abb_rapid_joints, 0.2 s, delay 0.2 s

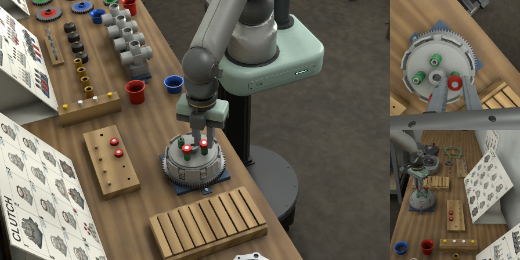R joints 10 26 -36 112 20 49 163, 395 -293 108, 0 0 -100, 64 77 0, 22. Torso joints 484. Base. Camera 1283 -608 1024, -69 23 -68, 36 93 -5
MoveAbsJ [9.7,25.7,-36.4,112.2,19.9,48.6,162.6], vmax, fine, tool0;
g_MoveTo 21.5;
Set_torso [483.8];
Set_base [0.0,0.0,0.0];

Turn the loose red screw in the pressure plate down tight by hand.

MoveAbsJ [6.0,27.0,-41.4,112.2,23.1,49.5,169.8], vmax, fine, tool0;
g_MoveTo 0.0;
Set_base [0.2,0.0,0.0];
